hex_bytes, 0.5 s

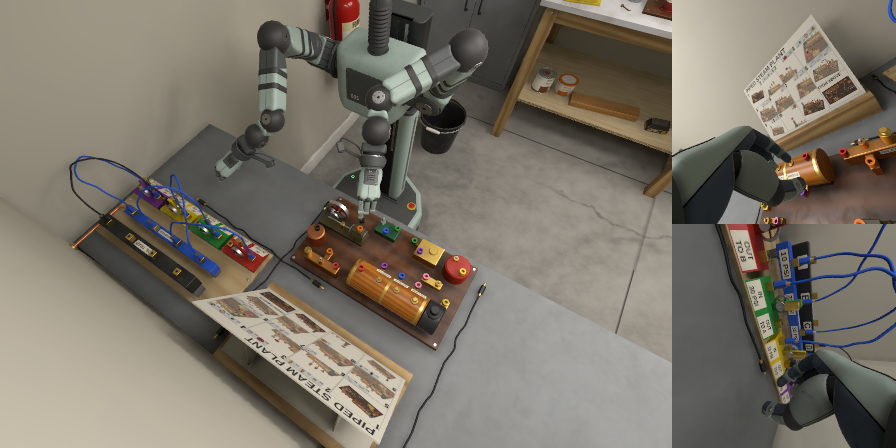R -402 900 736, -45 83 32, -65 -6 -76, 13, tips 13 21 104, 13 57 105, 6 36 62, -8 34 55. L 29 771 503, -12 97 -22, 6 23 97, 14, tips 13 -21 104, 13 -58 105, 5 -36 62, -9 -33 55. Base. Camera 994, -4 86 52, 100 5 0

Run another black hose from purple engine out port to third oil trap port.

77AB10A5F83C6D3735D7480080080080080080080080080080080080072EA369867BC52FA51D4F800800800800800800800800800800800800800800800
